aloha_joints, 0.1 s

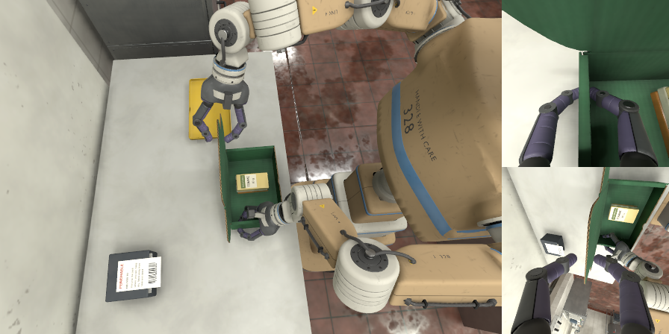R joints 122 -13 -131 28 -61 61 -34, 556 -38 321, 22 34 -91, -97 -2 -24, 26, tips 0 -21 146, 0 21 147. L joints 93 2 -125 89 -55 -40 -91, 523 113 23, 68 3 -73, 3 -100 -1, 4, tips 0 12 144, 0 -9 146. Torso joints 552. Base. Camera 510 262 867, -3 -38 -93, -100 7 1
[1.619, 0.037, -2.180, 1.558, -0.957, -0.707, -1.596, 0.03, 0.000, 0.012, 0.144, 0.000, -0.009, 0.146, 2.135, -0.234, -2.281, 0.486, -1.060, 1.072, -0.591, 0.20, 0.000, -0.021, 0.146, 0.000, 0.021, 0.147, 0.552, 0.000, 0.000, 0.000]

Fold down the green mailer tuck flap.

[1.618, 0.037, -2.182, 1.559, -0.953, -0.710, -1.597, 0.00, 0.000, 0.001, 0.139, 0.000, 0.008, 0.138, 2.136, -0.223, -2.256, 0.497, -1.083, 1.050, -0.611, 0.20, 0.000, -0.022, 0.146, 0.000, 0.021, 0.147, 0.552, 0.000, 0.000, 0.000]
